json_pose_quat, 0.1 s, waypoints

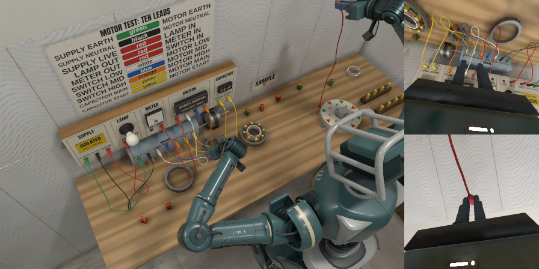R 518 -265 635, 90 -2 -43, 1 100 -2, 11. L 434 272 247, 58 0 -82, 1 100 1, 26. Base. Camera -107 622 1288, 49 -27 -83, -49 -87 -1
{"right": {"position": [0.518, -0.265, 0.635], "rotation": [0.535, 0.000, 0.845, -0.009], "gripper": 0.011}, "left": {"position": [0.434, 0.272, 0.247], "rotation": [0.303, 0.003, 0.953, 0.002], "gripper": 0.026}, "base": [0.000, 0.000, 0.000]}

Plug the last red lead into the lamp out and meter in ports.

{"right": {"position": [0.539, -0.217, 0.636], "rotation": [0.533, 0.076, 0.840, -0.058], "gripper": 0.000}}
